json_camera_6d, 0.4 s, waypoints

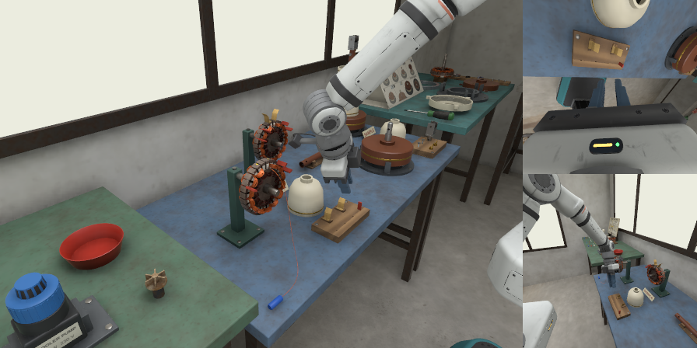R 201 24 792, 37 63 69, 30 -78 55, 18. Base. Camera 1267, -2 -88 -47
{"arm": {"position": [0.201, 0.024, 0.792], "rotation": [-0.880, -0.007, 0.475, 0.305, -0.776, 0.552], "gripper": 0.018}, "base": [0.000, 0.000, 0.000]}

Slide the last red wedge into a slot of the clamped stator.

{"arm": {"position": [0.252, 0.026, 0.869], "rotation": [-0.722, -0.003, 0.692, 0.618, -0.454, 0.642], "gripper": 0.019}, "base": [0.000, 0.000, 0.000]}
